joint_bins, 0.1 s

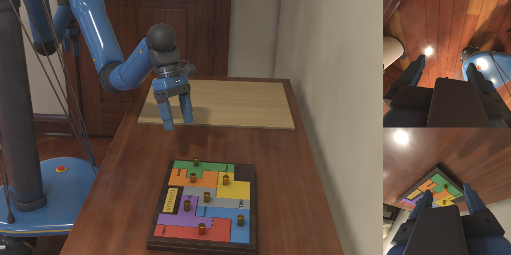R joints 89 31 102 0 -113 164, 88 -770 864, 1 -35 -94, 96 28 -10, 71. L joints 48 4 111 0 -115 -48, 325 486 693, 0 0 -100, 0 -100 0, 94. Torso joints 512. Base. Camera -593 -1743 1424, 54 72 -44, 81 -59 2

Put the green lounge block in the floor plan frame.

128 124 138 129 128 128 191 128 128 128 128 128 128 255 128 128 128 128
